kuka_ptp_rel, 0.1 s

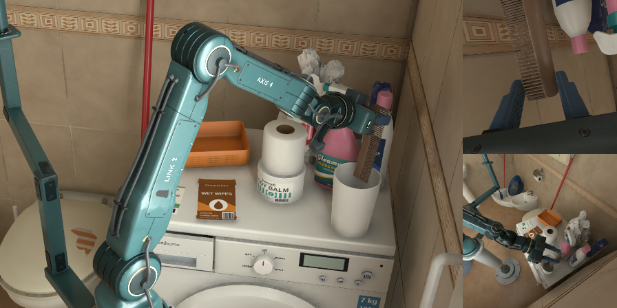R joints -3 19 111 0 -18 0, 608 30 284, 93 5 -38, -5 100 0, 39. Camera -379 -727 958, 53 65 -55, 79 -61 4

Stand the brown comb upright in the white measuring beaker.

PTP_REL {A1 0.00, A2 2.22, A3 1.18, A4 0.00, A5 -3.40, A6 0.00}
GRIP(31.1)
